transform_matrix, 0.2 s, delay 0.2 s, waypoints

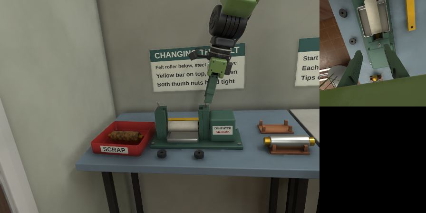R 897 67 162, 13 22 -97, 86 -51 0, 52. Base. Camera 246 452 411, 90 -30 -33, -34 -93 -9
matrix: 0.495 0.859 0.128 0.897 0.830 -0.511 0.223 0.067 0.258 -0.004 -0.966 0.162; gripper: 0.052
base: 0.000 0.000 0.000

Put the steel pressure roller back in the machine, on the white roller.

matrix: 0.483 0.859 0.166 0.835 0.811 -0.511 0.284 -0.002 0.329 -0.003 -0.944 0.132
